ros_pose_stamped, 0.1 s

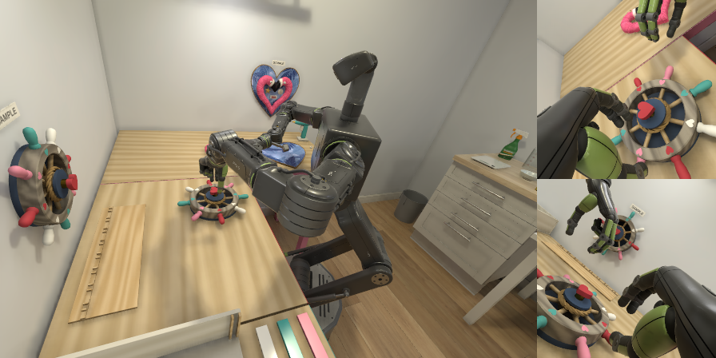R 393 0 127, 40 51 -77, 48 60 64, 31, tips 15 24 124, 23 71 125, 6 69 125, -10 41 66, -21 39 60. L 412 219 156, 1 0 -100, -55 84 -1, 54, tips 15 -12 124, 24 -81 125, 6 -82 125, -10 -40 66, -22 -39 59. Base. Camera 198 861 609, 6 -85 -52, -98 -16 15
right_pose: {position: {x: 0.3928, y: 0.0000, z: 0.1270}, orientation: {x: 0.308, y: 0.888, z: 0.324, w: 0.111}}
right_gripper: {position: 0.0312}
right_thumb: {thumb_x: 0.0151, thumb_y: 0.0237, thumb_z: 0.1240}
right_index: {index_x: 0.0232, index_y: 0.0706, index_z: 0.1248}
right_middle: {middle_x: 0.0064, middle_y: 0.0693, middle_z: 0.1251}
right_ring: {ring_x: -0.0100, ring_y: 0.0407, ring_z: 0.0657}
right_little: {little_x: -0.0211, little_y: 0.0393, little_z: 0.0598}
left_pose: {position: {x: 0.4115, y: 0.2190, z: 0.1562}, orientation: {x: -0.285, y: 0.958, z: -0.003, w: 0.007}}
left_gripper: {position: 0.0542}
left_thumb: {thumb_x: 0.0155, thumb_y: -0.0121, thumb_z: 0.1242}
left_index: {index_x: 0.0239, index_y: -0.0812, index_z: 0.1251}
left_middle: {middle_x: 0.0063, middle_y: -0.0815, middle_z: 0.1255}
left_ring: {ring_x: -0.0099, ring_y: -0.0403, ring_z: 0.0660}
left_little: {little_x: -0.0216, little_y: -0.0388, little_z: 0.0593}
base: {forward: 0.0000, left: 0.0000, turn_left: 0.000}

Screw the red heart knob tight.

right_pose: {position: {x: 0.3952, y: -0.0067, z: 0.1327}, orientation: {x: 0.308, y: 0.888, z: 0.324, w: 0.110}}
right_gripper: {position: 0.0315}
right_thumb: {thumb_x: 0.0152, thumb_y: 0.0236, thumb_z: 0.1240}
right_middle: {middle_x: 0.0066, middle_y: 0.0700, middle_z: 0.1252}
right_little: {little_x: -0.0216, little_y: 0.0393, little_z: 0.0591}
left_pose: {position: {x: 0.4005, y: 0.2424, z: 0.1645}, orientation: {x: -0.284, y: 0.959, z: -0.001, w: 0.004}}
left_gripper: {position: 0.0546}
left_thumb: {thumb_x: 0.0154, thumb_y: -0.0121, thumb_z: 0.1242}
left_index: {index_x: 0.0237, index_y: -0.0815, index_z: 0.1251}
left_middle: {middle_x: 0.0060, middle_y: -0.0818, middle_z: 0.1251}
left_ring: {ring_x: -0.0099, ring_y: -0.0403, ring_z: 0.0658}
left_little: {little_x: -0.0214, little_y: -0.0389, little_z: 0.0594}
base: {forward: -0.0002, left: 0.0000, turn_left: 0.000}
